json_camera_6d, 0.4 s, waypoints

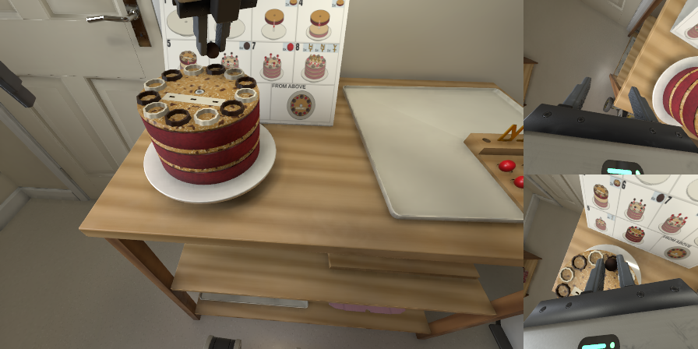R -84 -216 382, -24 29 93, 86 -38 34, 22. L -380 -107 328, -4 46 89, 99 -11 10, 68. Base. Camera 355, 0 -67 -74
{"right": {"position": [-0.084, -0.216, 0.382], "rotation": [-0.451, -0.879, 0.155, 0.860, -0.380, 0.341], "gripper": 0.022}, "left": {"position": [-0.380, -0.107, 0.328], "rotation": [-0.143, -0.884, 0.446, 0.989, -0.110, 0.100], "gripper": 0.068}, "base": [0.000, 0.000, 0.000]}

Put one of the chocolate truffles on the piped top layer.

{"right": {"position": [-0.083, -0.202, 0.398], "rotation": [-0.450, -0.880, 0.156, 0.860, -0.380, 0.340], "gripper": 0.020}, "left": {"position": [-0.380, -0.107, 0.328], "rotation": [-0.143, -0.884, 0.446, 0.989, -0.110, 0.100], "gripper": 0.068}, "base": [0.000, 0.000, 0.000]}
